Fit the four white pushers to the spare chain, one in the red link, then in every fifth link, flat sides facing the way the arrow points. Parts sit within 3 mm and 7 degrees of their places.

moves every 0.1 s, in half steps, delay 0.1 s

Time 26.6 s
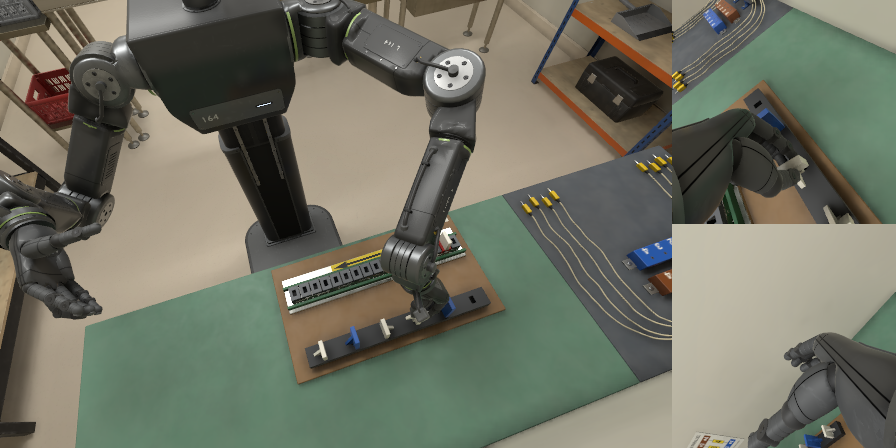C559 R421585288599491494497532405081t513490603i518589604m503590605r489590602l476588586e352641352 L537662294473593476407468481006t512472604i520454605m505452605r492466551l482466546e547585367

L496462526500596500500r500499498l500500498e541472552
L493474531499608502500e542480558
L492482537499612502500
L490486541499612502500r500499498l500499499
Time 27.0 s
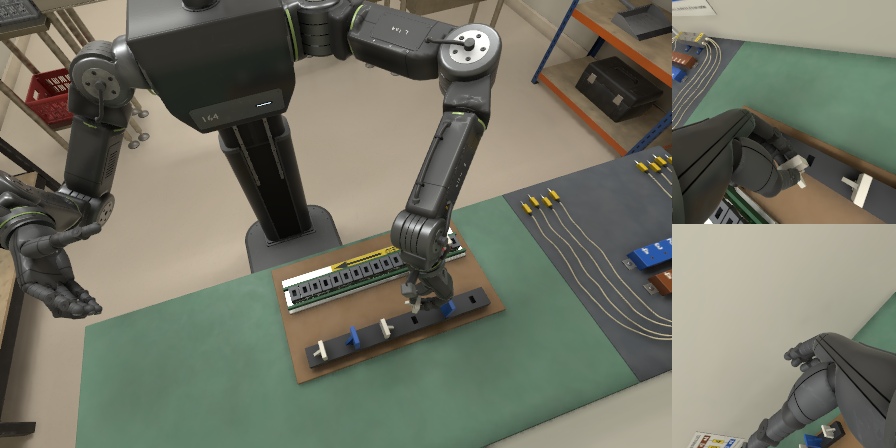C559 R421585288599491494497532405081t513490603i518589604m503590605r489590602l476588586e352641352 L536656298464593492410468528006t512472604i520454605m505452605r492465549l482466544e553580374

L490492545499612502500
L487494546499612502500
L486496547499612502500e522506541
L486498547497614501500e518504536
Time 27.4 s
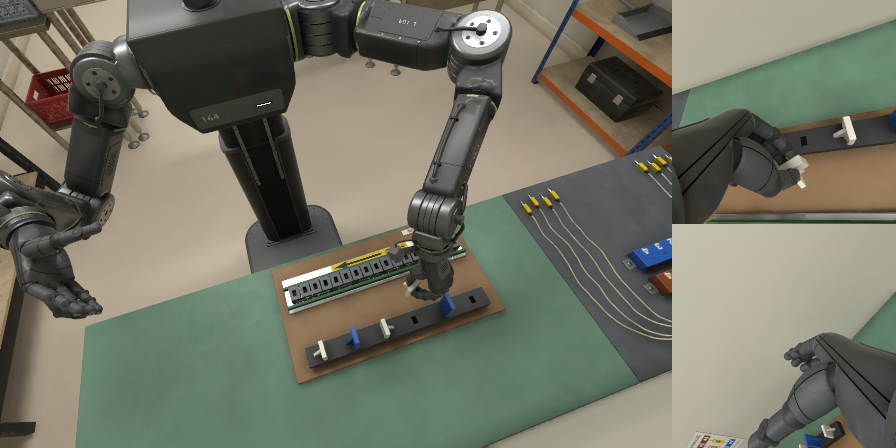C559 R421584288599491494497532405081t513490603i518589604m503590605r489590602l476588586e352641352 L534655305466593514442467574006t512472604i520454605m505452605r492465547l482465543e559580383

L485498549497614501500
L483498548497614501500
L483498548499612502500
L483500548499612502500
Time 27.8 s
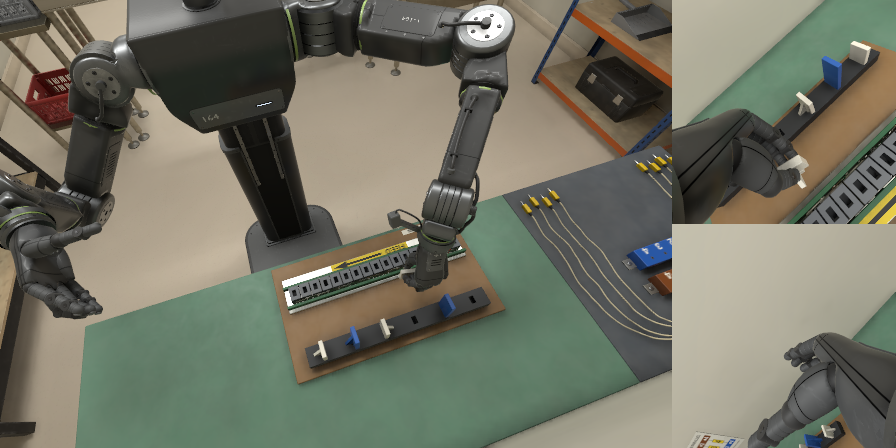C559 R421584288599491494497532405081t513490603i518589604m503590605r489590602l476588586e352641352 L533655313480593530495468595006t512472604i520454605m505452605r492465547l482465543e562581389

L482500550500614500500
L482502550500614500500e500514493
L481504547502614501500e494514487
L483508544501612503500e492510479
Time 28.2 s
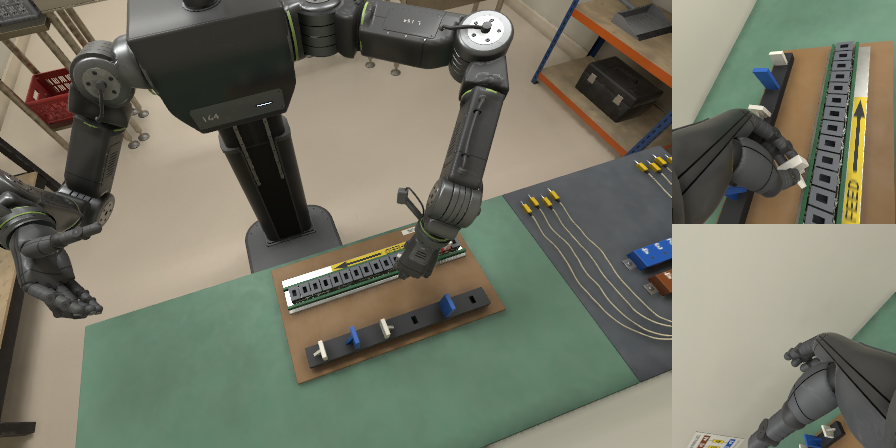C559 R421584288599492494497532405081t513490603i518589604m503590605r489590602l476588586e352641352 L531655320501593536549468581006t512472604i520454605m505452605r492465547l482465543e563584391

L485512537501606503500
L488514532502598501500
L490518524502578501500
L493520519502558501500
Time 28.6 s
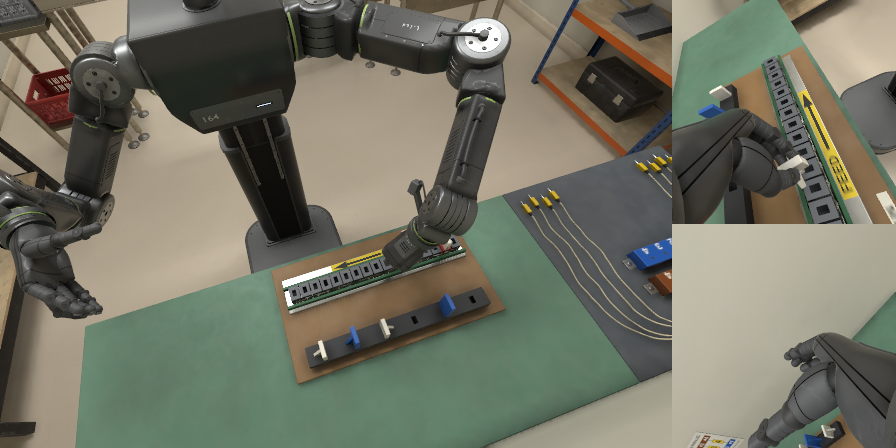C559 R421585288599492494497532405081t513490603i518589604m503590605r489590602l476588586e352641352 L529657326520593530585469542006t512472604i520454605m505452605r492465547l482465543e561586388

L495516513500534500500
hold
hold
hold
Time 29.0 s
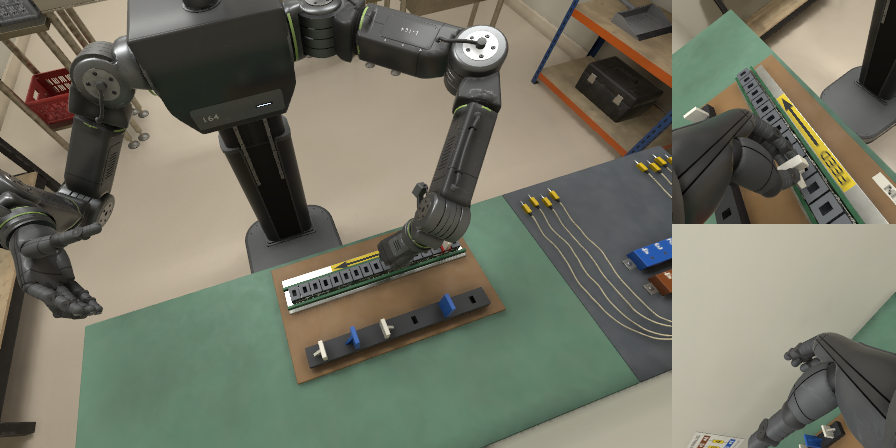C559 R421584288599492494497532405081t513490603i518589604m503590605r489590602l476588586e352641352 L529659327525593526592469525006t512472604i520454605m505452605r492465547l482465543e560587386

hold
L499500502500498500500
L499504502501490503500
L500508504500482504500
L500512504
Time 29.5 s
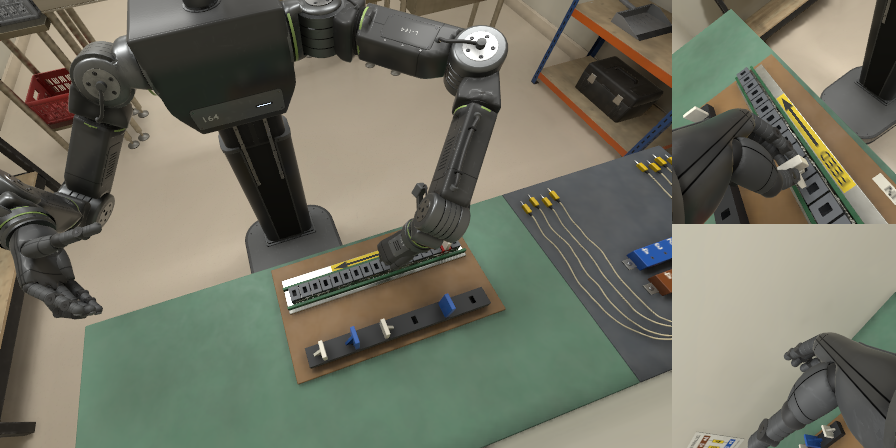C559 R421585288599491494497532405081t513490603i518589604m503590605r489590602l476588586e352641352 L529660327524593526591469526006t512472604i520454605m505452605r492465547l482465543e560588386

L500514504
L498514503499496502500
L499514502
L499514502
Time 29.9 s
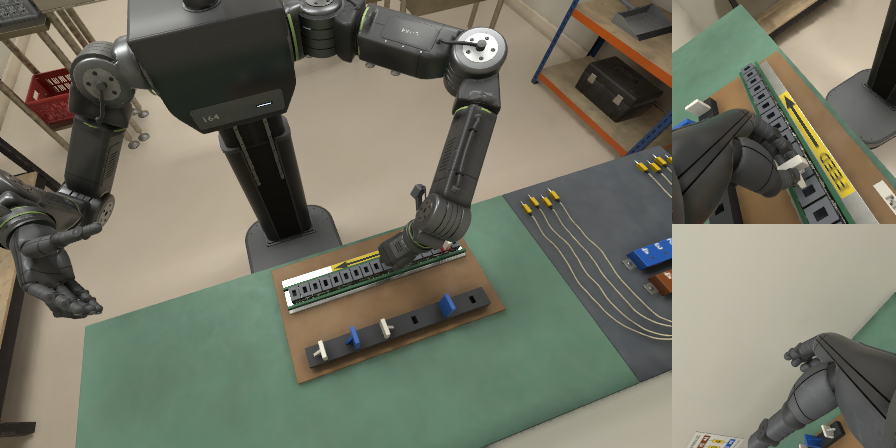C559 R421584288599492494497532405081t513490603i518589604m503590605r489590602l476588586e352641352 L528662328521594527590470532006t512472604i520454605m505452605r492465547l482465543e561589387

L499514502
L499514502
L499514502
L499512502
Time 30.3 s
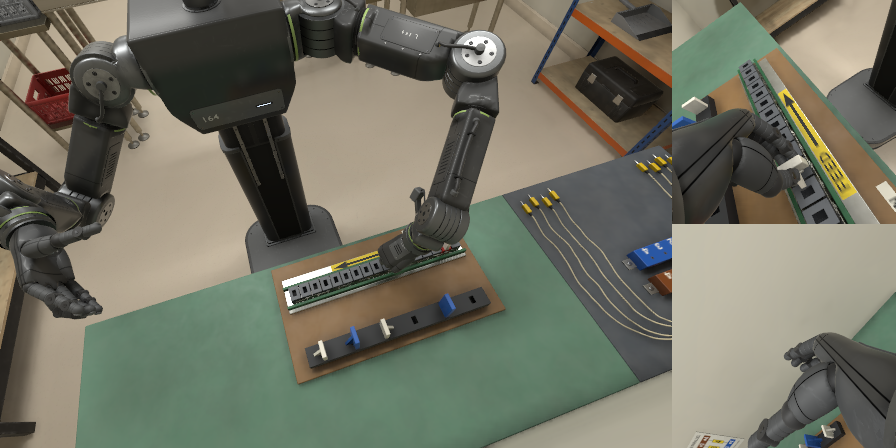C559 R421584288599492494497532405081t513490603i518589604m503590605r489590602l476588586e352641352 L528665327521594527590471532006t512472604i520454605m505452605r492465547l482465543e561590387

L499508502
hold
hold
hold
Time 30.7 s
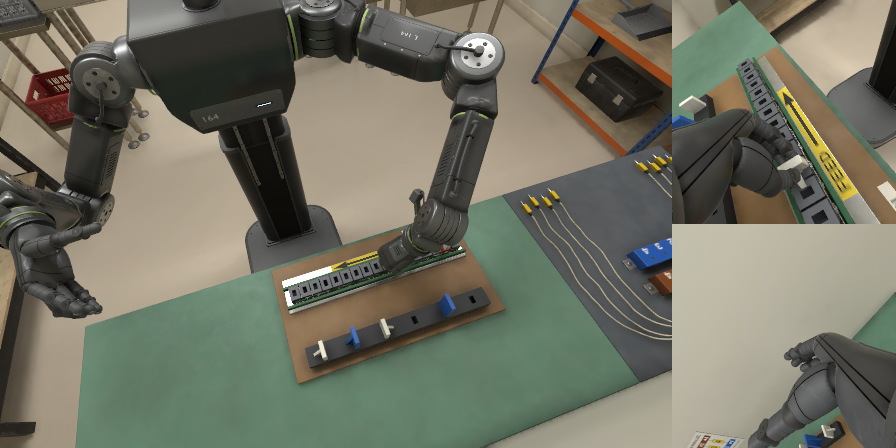C559 R421584288599491494497532405081t513490603i518589604m503590605r489590602l476588586e352641352 L528666327521594527590471532006t513472604i520454605m505453604r492465547l482465543e560591386

Lt502489497i499506498m500504499r500499500
L501500503t501496499i499502499m500502499
L501498503t500501500i500499500m500499500r500501500
L500494504r500501500
L500476504t500502500i500498500m500498500
L498456499497500498500t500502500i500498500m500498500e505476508
L494436483484500493500t500504500i500495500m500495500e507462509
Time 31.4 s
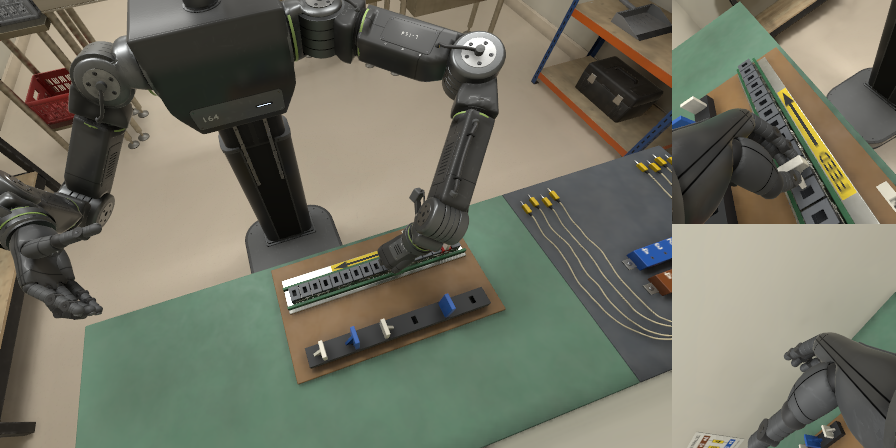C559 R421585288599491494497532405081t513490603i518589604m503590605r489590602l476588586e352641352 L528664328521594527590471532010t513474604i520452605m505451605r492465547l482465543e561590387

L487428460466502487500t500506500i500490500m500492500r500502502l500501503
L477442426448506481500t500504500r500501505
L470462394435506476500m500495500l501502503
L466482373429506471500r500500503l501501504
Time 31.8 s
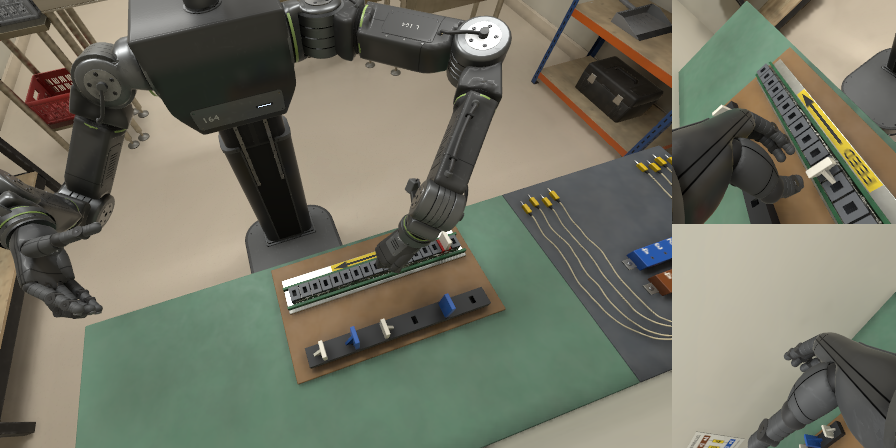C559 R421584288599491494497532405081t513490603i518589604m503590605r489590602l476588586e352641351 L527655320528595510588470536023t512479604i520443605m505443605r492466550l482466546e561585388

L464494362425506469500r500500502
L465508372425506469500r500500502
L467520387429508471500
L472532418443506478500r500500502l500500501
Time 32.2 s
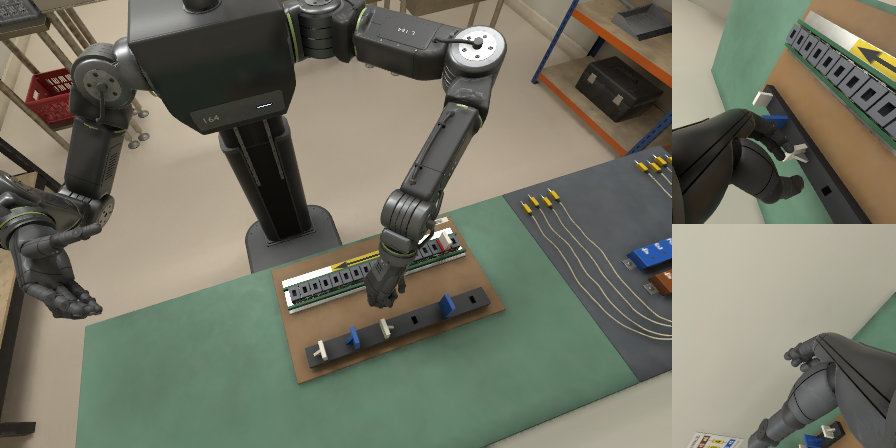C559 R421585288599492494497532405081t513490603i518589604m503590605r489590602l476588586e352641351 L523654298544586474584471545025t512480604i520442605m505442605r492466553l482467549e558585381

L480540448458506484500
L488532474
hold
hold
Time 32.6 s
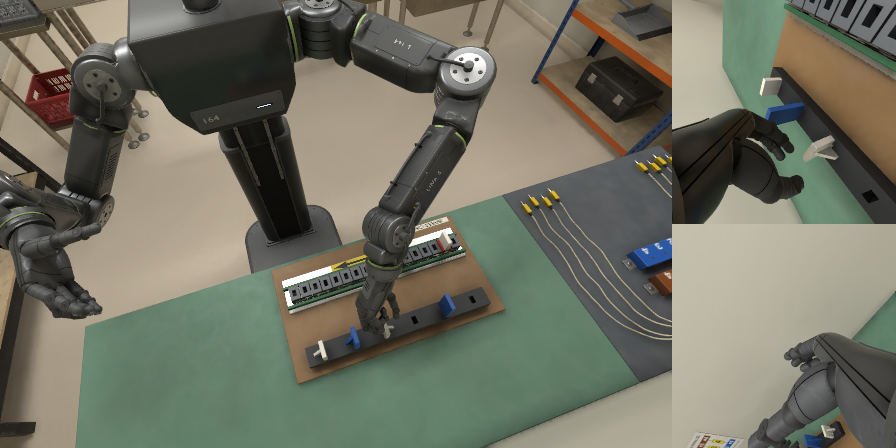C559 R421585288599492494497532405081t513490603i518589604m503590605r489590602l476588586e352641351 L520659288549575456583474549025t512480604i520442605m505442605r492466555l482467550e555591376

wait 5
L501500503
hold
hold
L501516503
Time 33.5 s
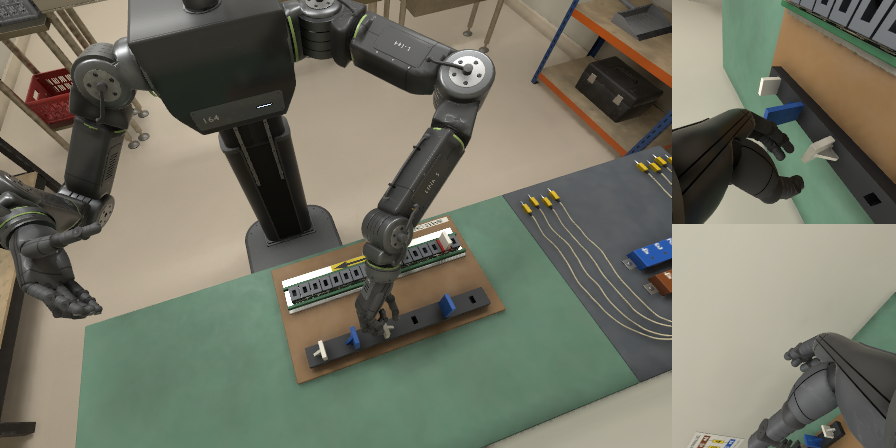C559 R421585288599491494497532405081t513490603i518589604m503590605r489590602l476588586e352641351 L520659288550574454583474549025t512480604i520442605m505442605r492466555l482467550e555592376

L499534502499502502500
L498546503
L499546502t500498501i500503500m500502501e489524491
L498538503t500496500i500505500m500504500e491516492
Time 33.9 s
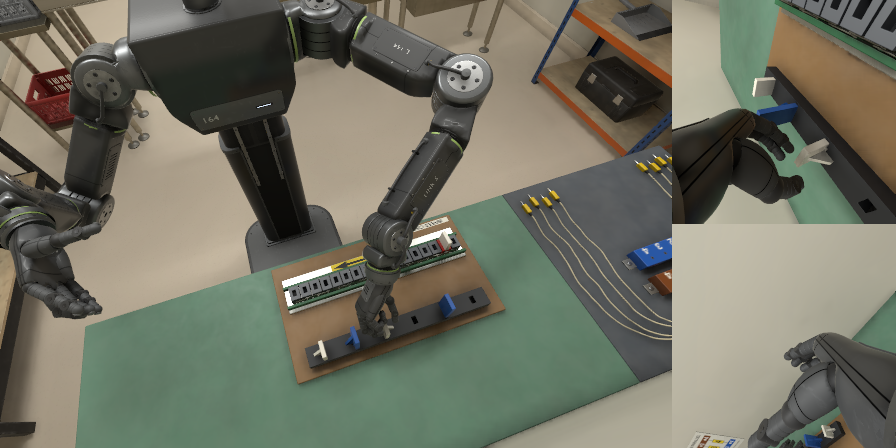C559 R421585288599491494497532405081t513490603i518589604m503590605r489590602l476588586e352641351 L520663288549574454584475548025t512480604i520442605m505442605r492466555l482467550e554594376

L501528503t500496500i500505500m500504500
Lt500495500i500505500m500505500
Lt500496500i500505500m500505500
Lt500496500i500505500m500505500
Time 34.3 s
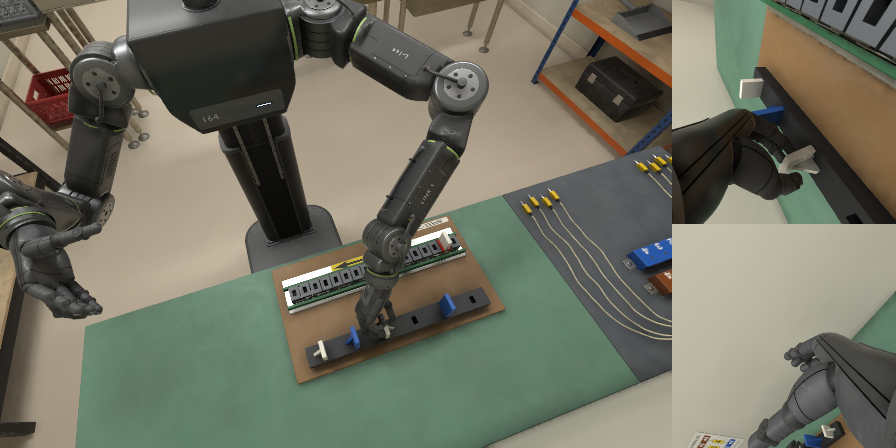C559 R421585288599491494497532405081t513490603i518589604m503590605r489590602l476588586e352641352 L520669288549574454584475548016t513476604i520447605m505446605r492466555l482467550e553596375

Lt500495500i500506500m500505500
Li500501500m500505500
Lt500498499i499502499m500501499
L501500503t501493497i499505498m500503498r500500499l500500499
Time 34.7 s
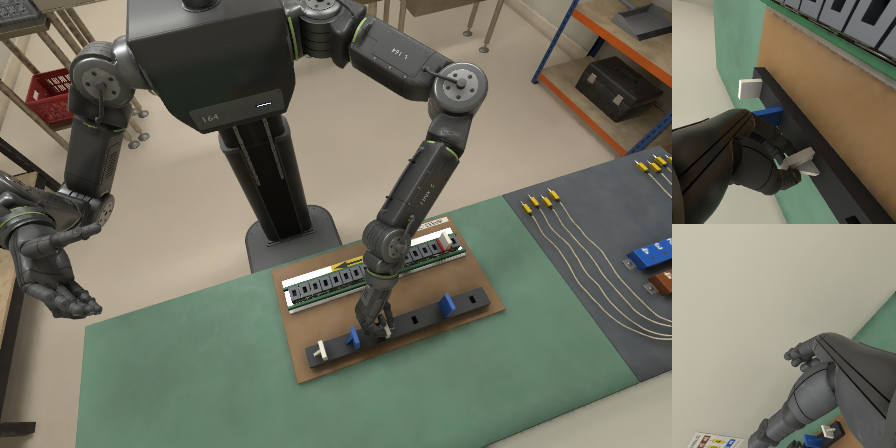C559 R421585288599491494497532405081t513490603i518589604m503590605r489590602l476588586e352641352 L519669288549574454584475548009t512472605i520451606m506451606r492466555l482467550e553597375

Lt501488495i499507497m499504497r500500497l500500498
L501498503t502487495i499508497m499506497l501500498
L501488503t502488496l501500498
L501476503r500500498l501499498
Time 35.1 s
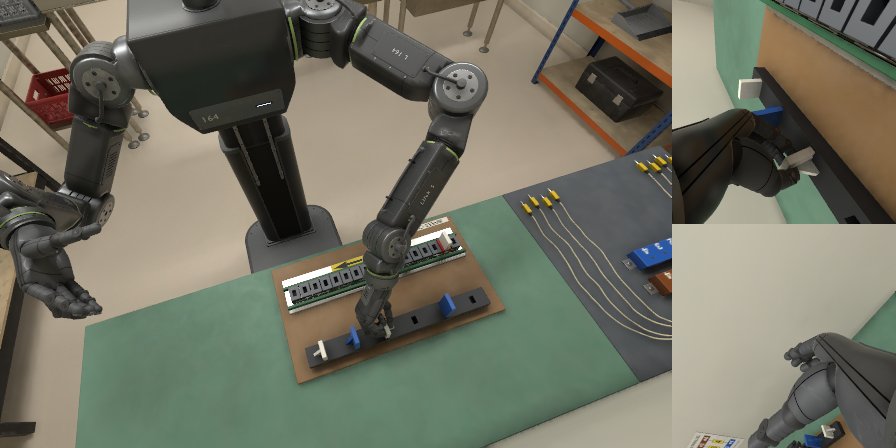C559 R421585288599491494497532405081t513490603i518589604m503590605r489590602l476588586e352641352 L520669288549574454584475548007t512471604i520451605m505451605r492466553l482467548e553597375

L498454503m500505498r500500498l500500498
L493438512r500500498l500500498
L474430540
L451434575500498500500r500500498l500500498
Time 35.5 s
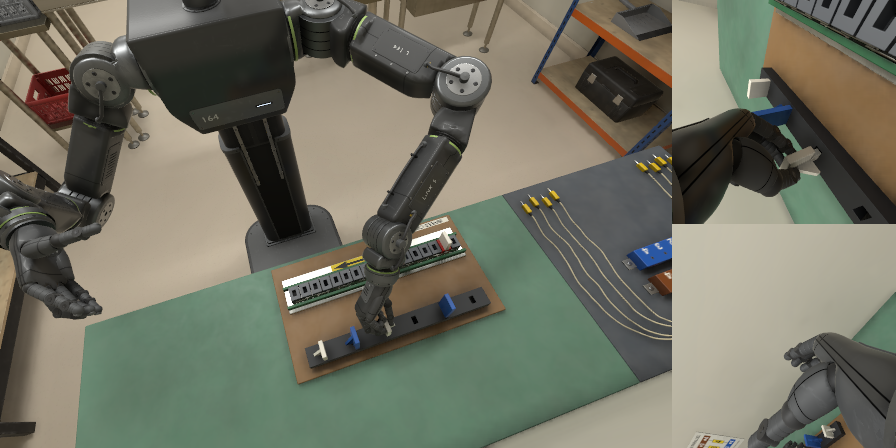C559 R421585288599491494497532405081t513490603i518589604m503590605r489590602l476588586e352641352 L519664288549574454584475548006t513471604i521452605m505452604r492466551l482467546e554594376

L430452605
L419474624
L419496624t501488496r500499499l500499499e511516525
L425510614e506524517
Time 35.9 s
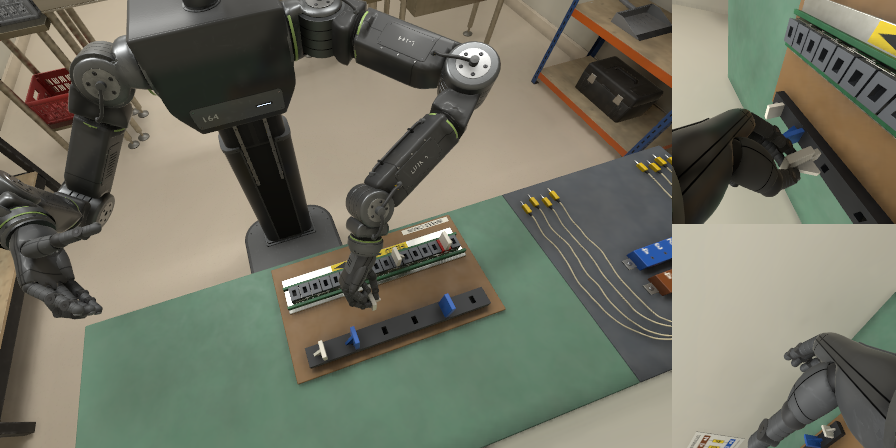C559 R421584288599491494497532405081t513490603i518589604m503590605r489590602l476588586e352641352 L510655302549574454584475549006t513471604i521452605m505452605r492467549l482467544e558592382

L441524588
L459530562
L477526535r499499499l500499499
hold
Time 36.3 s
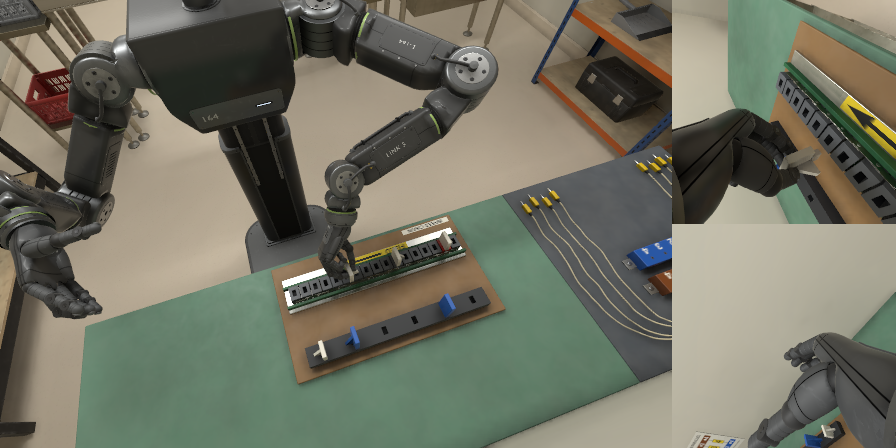C559 R421585288599491494497532405081t513490603i518589604m503590605r489590602l476588586e352641352 L500658316549574454584475549006t512471604i521452605m505452605r492466548l482466544e559596384

hold
hold
hold
hold
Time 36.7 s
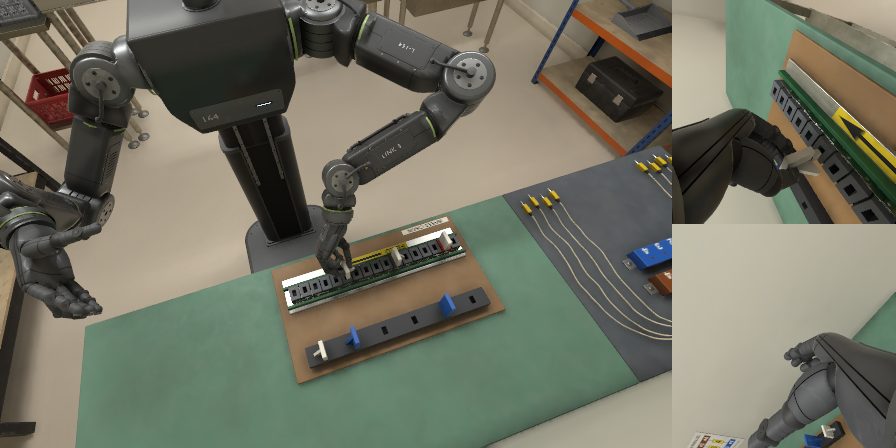C559 R421585288599491494497532405081t513490603i518589604m503590605r489590602l476588586e352641352 L499660318549574454584475549006t512471604i521452605m505452605r491465547l482465543e558598384

L499502502500506500500
L499506502499510502500
L499510502499510502500
L499512502
L499514502500504500500
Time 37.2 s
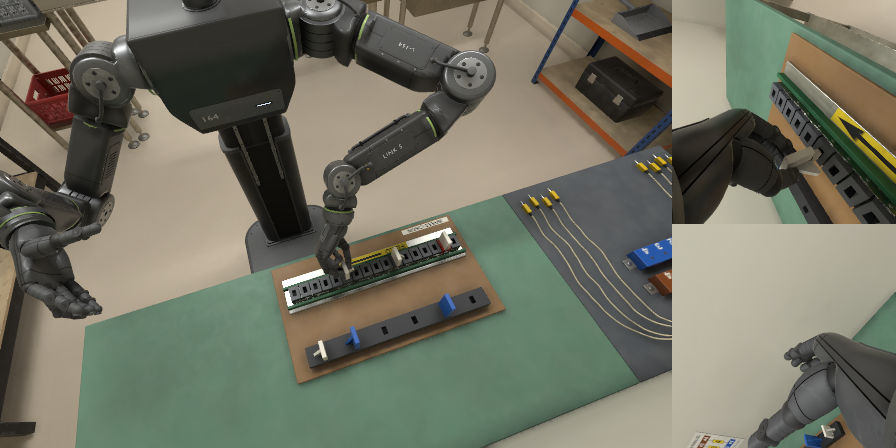C559 R421585288599491494497532405081t513490603i518589604m503590605r489590602l476588586e352641352 L499661318547574452585476546006t512471604i521452605m505452605r491465547l482465543e559598385

L499514502
L499514502
L501514503
L501514503
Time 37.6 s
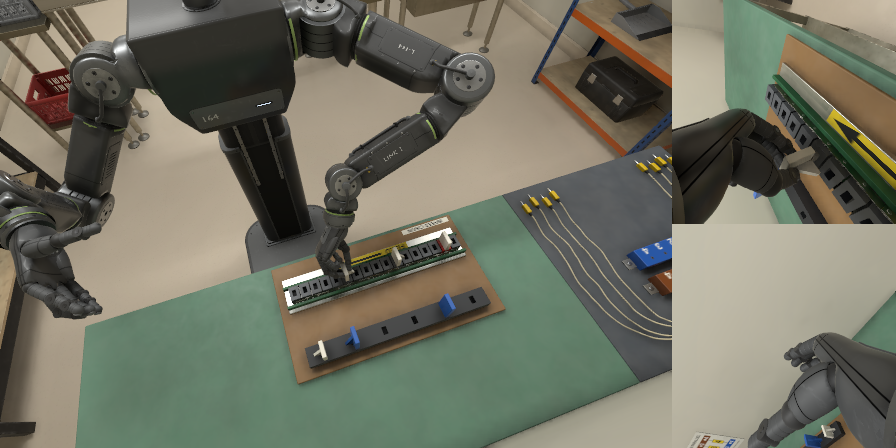C559 R421585288599491494497532405081t513490603i518589604m503590605r489590602l476588586e352641352 L499663318546574451586476544006t512471604i521452605m505452605r491465547l482465543e559599385

L501514503
L501512503
L499510502
hold
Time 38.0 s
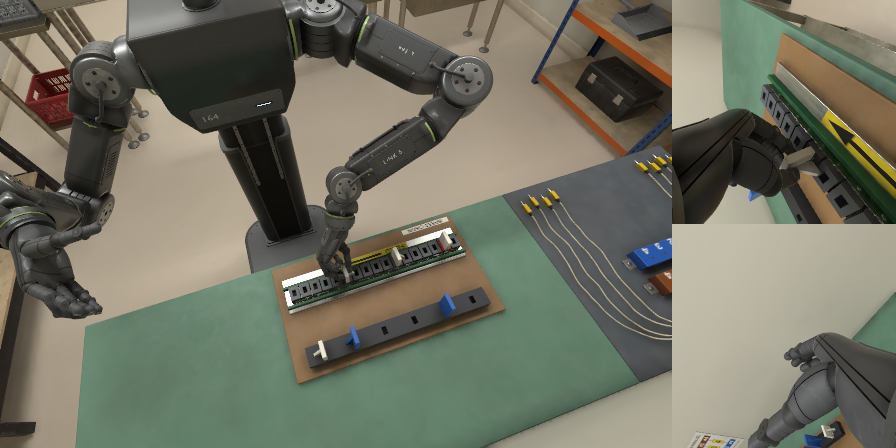C559 R421585288599491494497532405081t513490603i518589604m503590605r489590602l476588586e352641352 L499666318546574451586475544006t512471604i521452605m505452605r491465547l482465543e558600385

hold
L501498503
hold
Lt504487497m500503499r500499500
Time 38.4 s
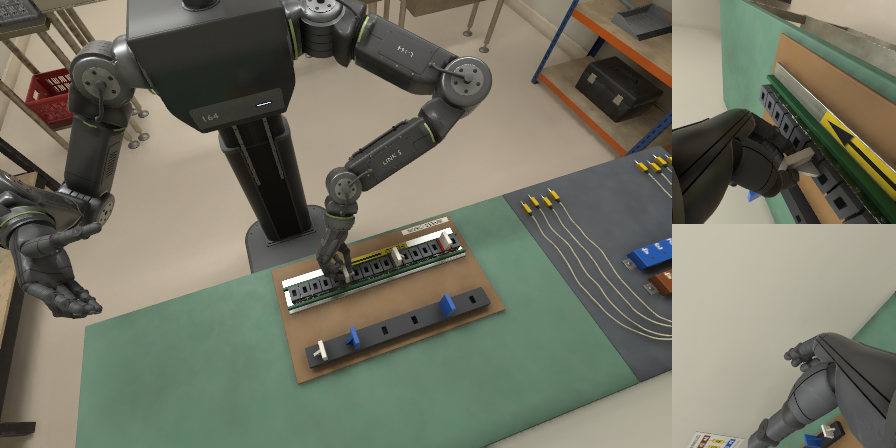C559 R421585288599491494497532405081t513490603i518589604m503590605r489590602l476588586e352641352 L499666318546574451586476544006t511472604i520452605m505453604r491465547l482465543e558601385

hold
L499500502
hold
L499500502t502492497i499505498m500503498
Lt500498500i500501500m500501500
L499498502t500501500i500499500m500499500
L499496502t500501500i500498500m500498500
L501488503t500501500i500498500m500497500
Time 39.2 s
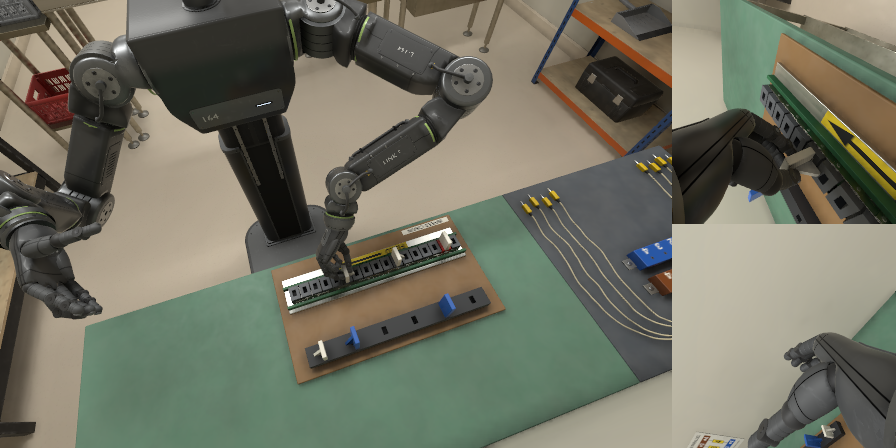C559 R421585288599491494497532405081t513490603i518589604m503590605r489590602l476588586e352641352 L499666318546574451586475544009t512473605i521451605m505452605r491464547l482465543e558600385

L501470503t500502500i500497500m500497500
L500450500502494501500t500506500i500493500m500493500r500500501l500500501
L496440491507474504500t501506500i500493500m500493500r500500503l501502502
L492440479513448505500r500502505l500502504
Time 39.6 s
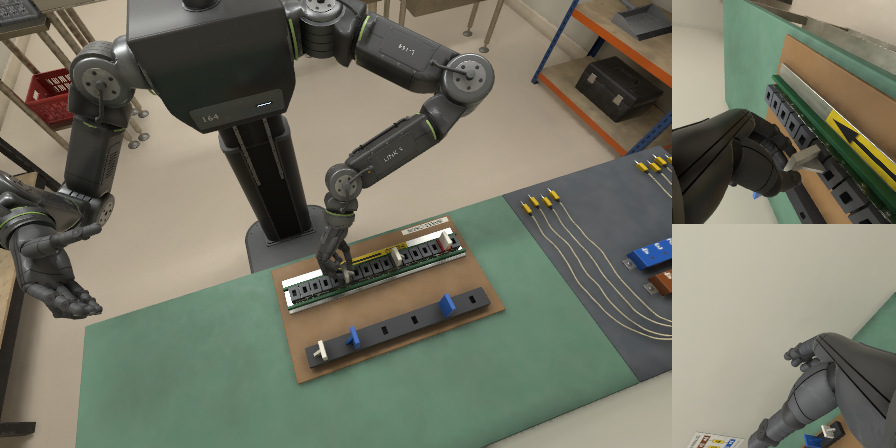C559 R421585288599491494497532405081t513490603i518589604m503590605r489590602l476588586e352641352 L499662318546574452586476545015t512475605i521448605m505448605r491464547l482465543e559599385

L489454468519422511500i499497500r500501503l500501503
L487466460522406513500r500502503l500500502e441478407
L487478455522396518500r500501503l500499503e429452397
L486484450518392520500e421430397
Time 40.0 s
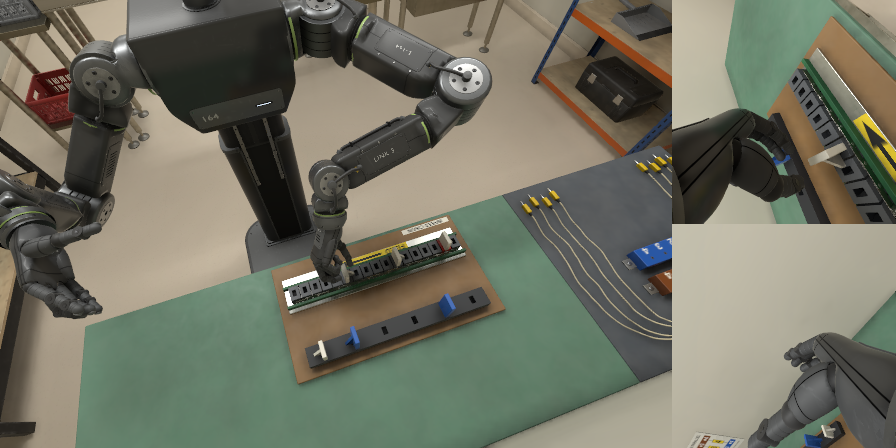C559 R421584288599491494497532405081t513490603i518589604m503590605r489590602l476588586e352641352 L498655314554580476568475569024t513479605i520442605m505442605r492466552l482467546e554596376

L486488445516390521500l500500501e417418404
L488490442512390523500r500500502l500500501e414416418
L489492440508390526500e414422430
L491492441502390527500e417426444
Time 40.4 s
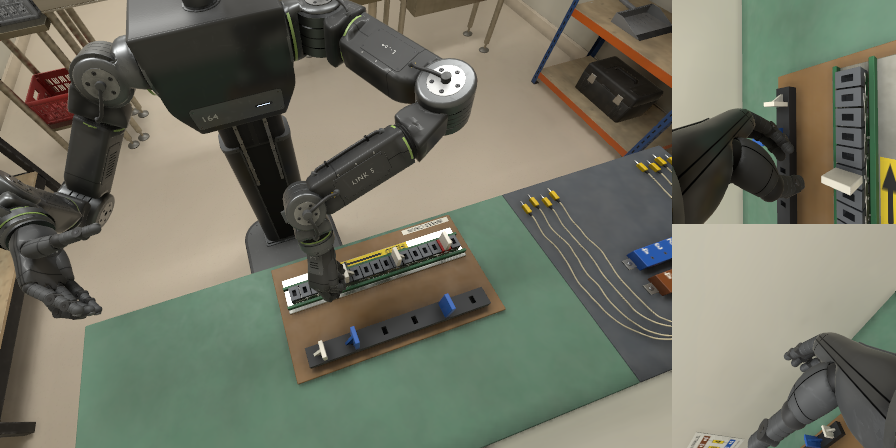C559 R421585288599491494497532405081t513490603i518589604m503590605r489590602l476588586e352641352 L496654307547587515523471593025t513480605i520442605m505442605r492467555l481466549e542585361

L493492442498390527500e418430454
L493492442494390526500l501501501e427456461
L493494442489390526500e443484471
L493496445486392527500e459508478
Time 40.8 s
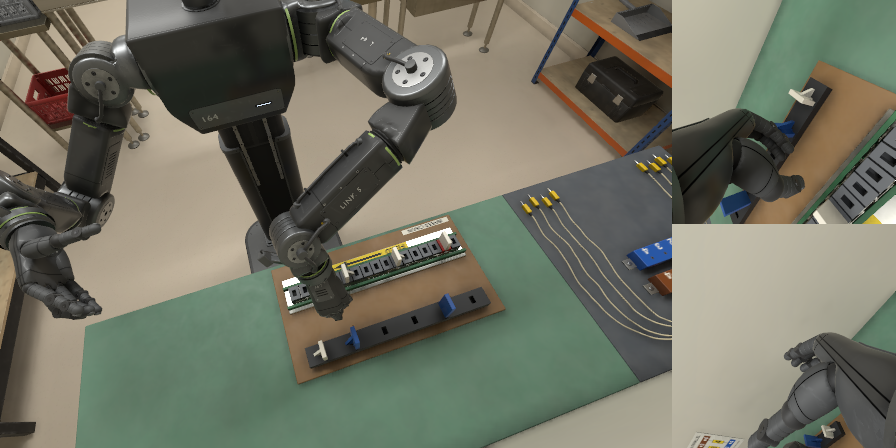C559 R421585288599491494497532405081t513490603i518589604m503590605r489590602l476588586e352641352 L493653299518591537471469591025t513480605i520442605m505442605r492467556l482467549e529575353

L493498449483392525500e466522480
L494498452479392523500e469524482
L490502454477392519500
L491504457473390514500e465518484
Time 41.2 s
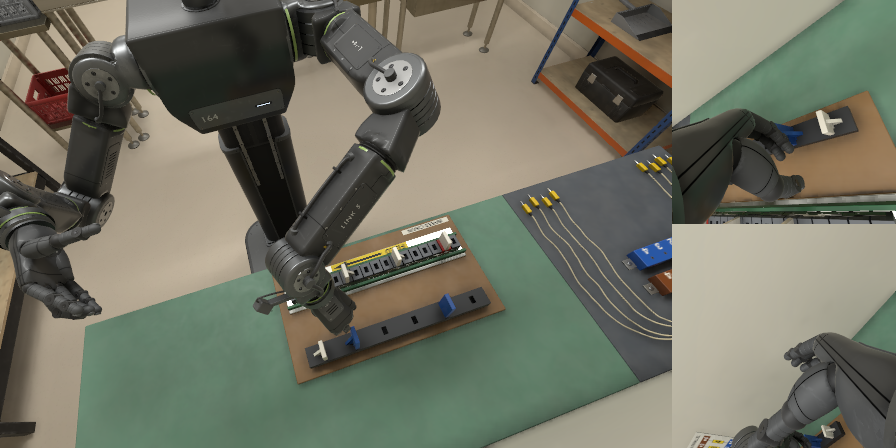C559 R421585288599491494497532405081t513490603i518589604m503590605r489590602l476588586e352641352 L491653290484594530429468562025t513480605i520442605m505442605r492467556l482467550e523576350

L490508462472390511500e456508481
L492512467473392507500e451508480
L490516473473398502500e452514483
L491520480475410499500e455520485
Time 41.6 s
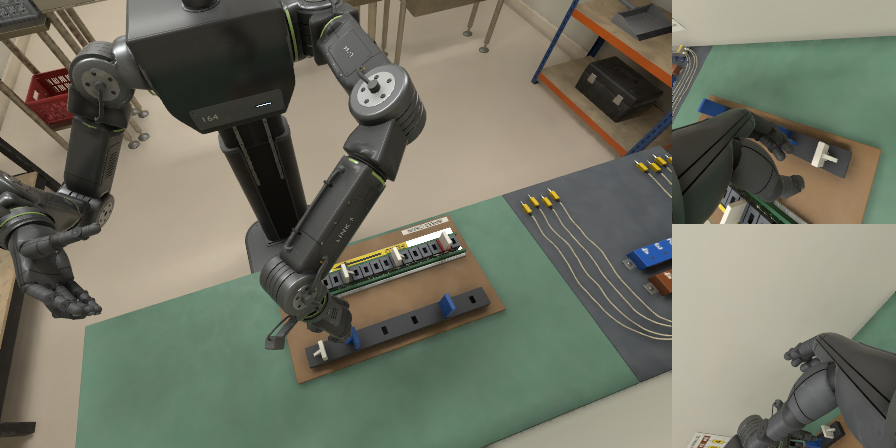C559 R421585288599491494497532405081t513490603i518589604m503590605r489590602l476588586e352641352 L489654282467595502407468517025t513480605i520442605m505442605r492467556l482467550e517578347

L492526486480430498500
L496526491485452498500
L498520496491472499500
hold
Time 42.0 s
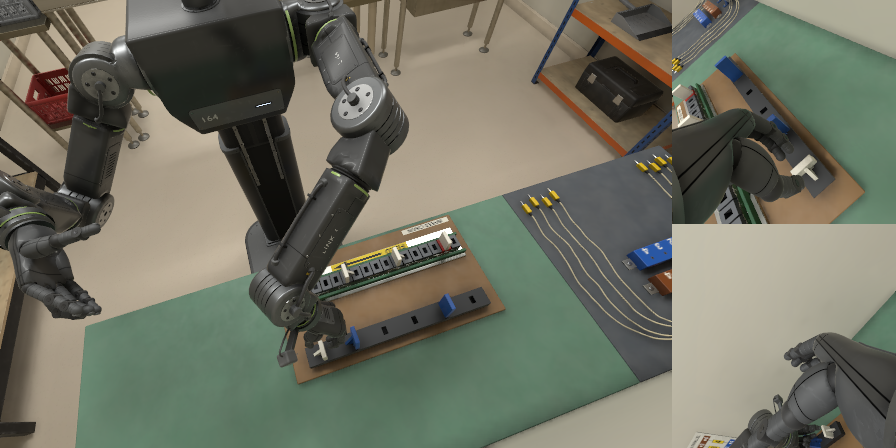C559 R421585288599491494497532405081t513490603i518589604m503590605r489590602l476588586e352641352 L487658278472593478407468481025t513480605i520442605m505442605r492467556l482467550e511581345

hold
hold
hold
L502516501
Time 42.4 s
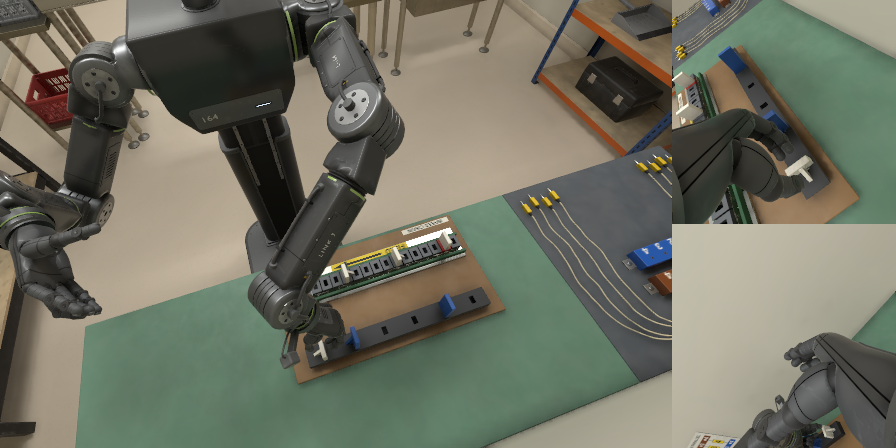C559 R421585288599491494497532405081t513490603i518589604m503590605r489590602l476588586e352641352 L487659278474593474409467476025t513480605i520442605m505442605r492467556l482467550e510582345

L503532499499500497500
L503546499
L503546499t500496500i500502500m500502501
L503538502t500494500i500505500m500504501
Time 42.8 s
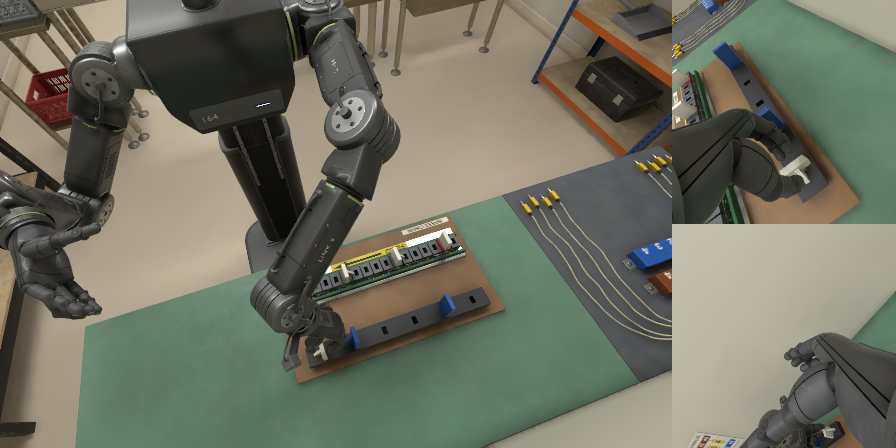C559 R421585288599491494497532405081t513490603i518589604m503590605r489590602l476588586e352641352 L487664277475593474408468476025t513480605i520442605m505442605r492467556l482467550e509585344

L502526504m500505500
L502516504t500494500i500505500m500506500
Lt500495500i500505500m500506500
Lt500495500i500505500m500505500
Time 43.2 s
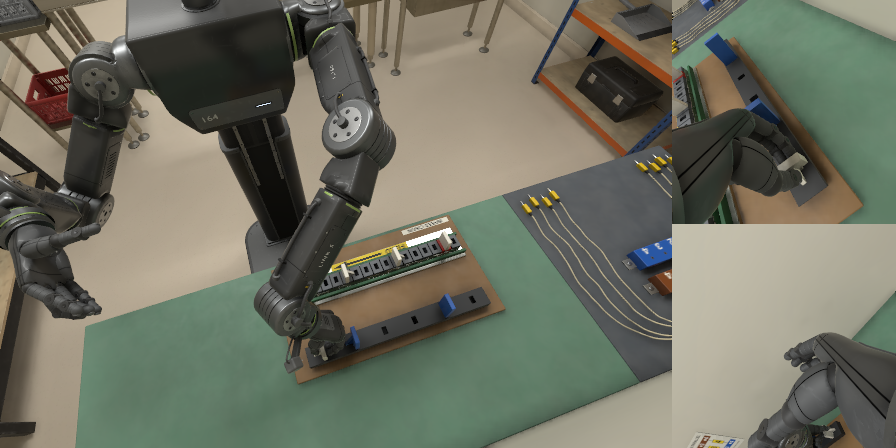C559 R421585288599491494497532405081t513490603i518589604m503590605r489590602l476588586e352641352 L487669277475593474408468476012t513473605i520447605m505448606r492467556l482467550e508589344

Lt500495500i500505500m500506500
Lt500499499i500505500m500501499
Lt500493498i500502499m500503498r500500499
Lt501488496i499504498m499505497r500500498l500500498
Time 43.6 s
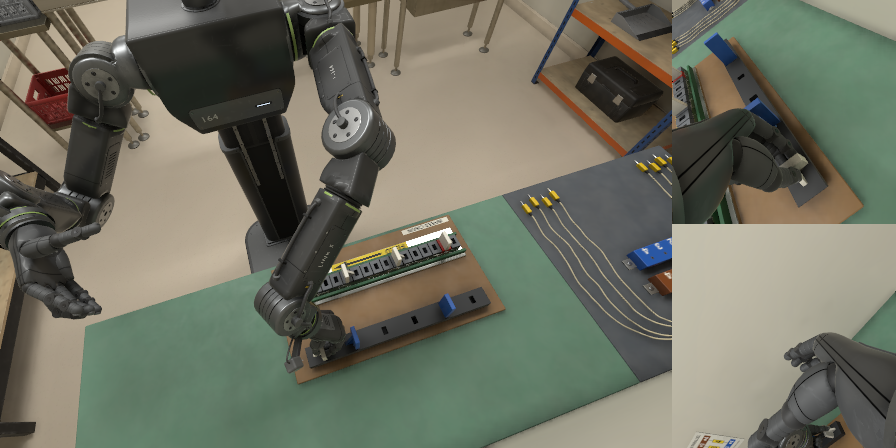C559 R421585288599491494497532405081t513490603i518589604m503590605r489590602l476588586e352641352 L487669277475593474408469476008t513472605i520451606m506451606r492467556l482467550e508589344

Lt501483494i499505497m499507497r500500497
L501496503l501500498
L502488504i499506498r500500497l501500498
L502474504t501486495m500508497
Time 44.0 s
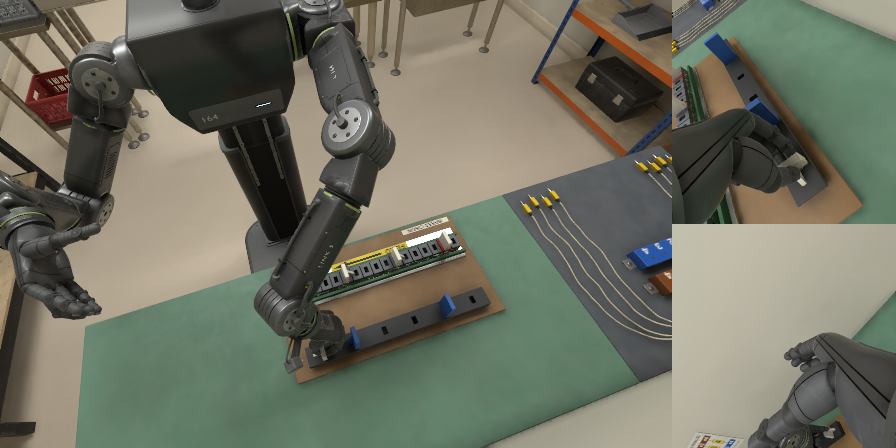C559 R421585288599491494497532405081t513490603i518589604m503590605r489590602l476588586e352641352 L487669277475593474408469476006t513470604i520451605m505451605r492467553l482467548e508589344

L501452505499506502500r500500498l500500498
L499436506499518502500r500500498l500500498e522450506
L495438513500548500500e536444510
L491448518500576500500r500500498l500499498e546442516
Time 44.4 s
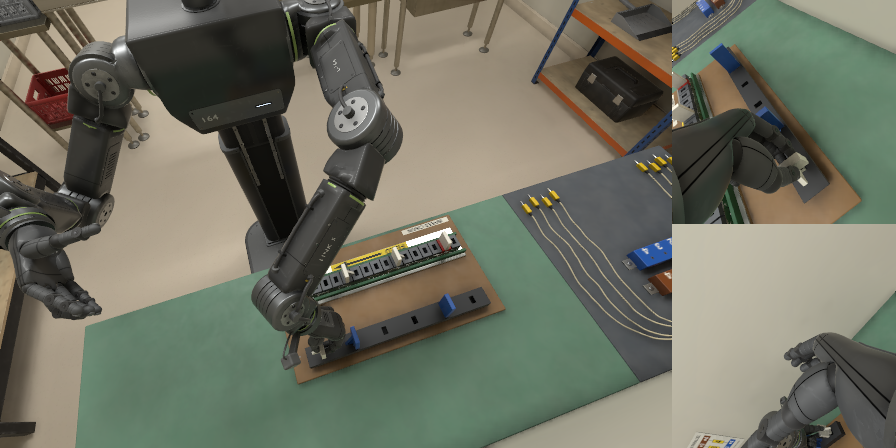C559 R421585288599491494497532405081t513490603i518589604m503590605r489590602l476588586e352641352 L487662277473593475407468481006t513470604i520451605m506451606r492467551l482467546e510585344

L489462526500598500500e559454521
L487472530502608501500e571478529
L484480535500612500500m499508496r500499499l500499499
L479486539499612502500
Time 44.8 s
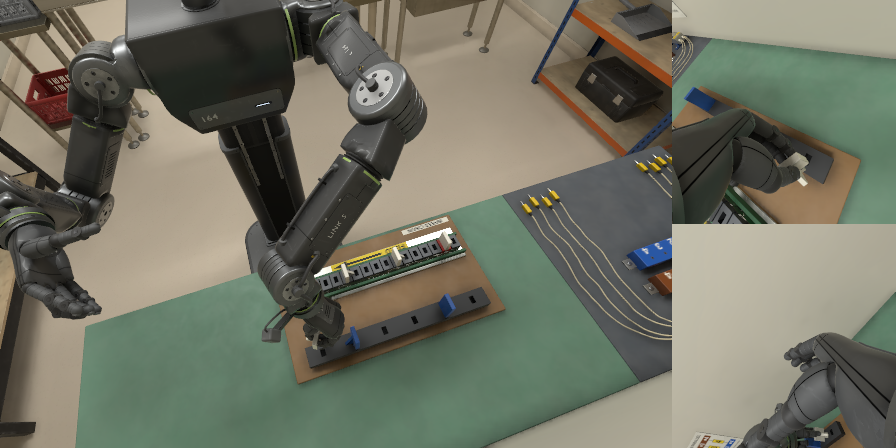C559 R421585288599491494497532405081t513490603i518589604m503590605r489590602l476588586e352641352 L485656281465593492409468528006t513470604i520451605m506451606r492467549l482466544e518577347

L475492541499612502500
L473494542499612502500
L473496542500612500500r500499499l500499499e539504521
L473498542500612500500e534506520
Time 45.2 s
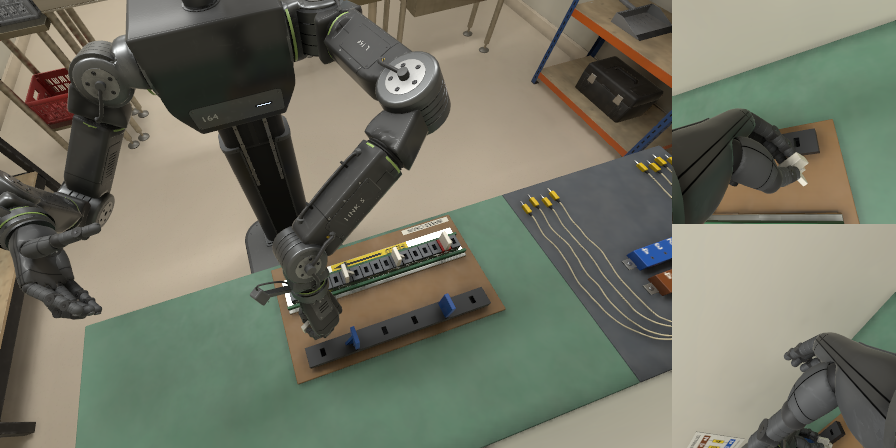C559 R421585288599491494497532405081t513490603i518589604m503590605r489590602l476588586e352641352 L481655288466593513441469575006t513470604i520451605m506451606r492466548l482465543e528577352

L472498544502612501500e527510516
L472498544501612503500e524516514
L471498545501612503500r499499499e519518511
L471500545499614502500
